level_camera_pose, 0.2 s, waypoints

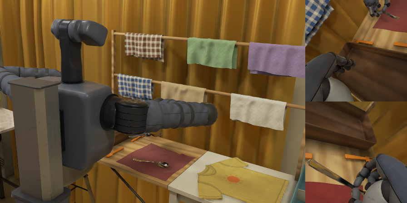R -13 604 1435, 0 100 0, -41 0 91, 0, tips 18 36 106, 19 53 107, 7 44 64, -10 42 58, -21 41 52. L -323 508 1500, 0 100 0, -93 0 -36, 96, tips 15 12 123, 21 -106 124, 4 -106 125, -13 -107 122, -28 -104 102. Base. Camera 680, 1 28 96, 100 -4 0
R497651609500600500459500591000t500500500i500500500m500500500r500500500l500500500 L419627625500600500407500464096t500500500i500500500m500500500r500500500l500500500 B500500500

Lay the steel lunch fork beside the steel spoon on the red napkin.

R497651605500600500468500595000t500503498i500497498
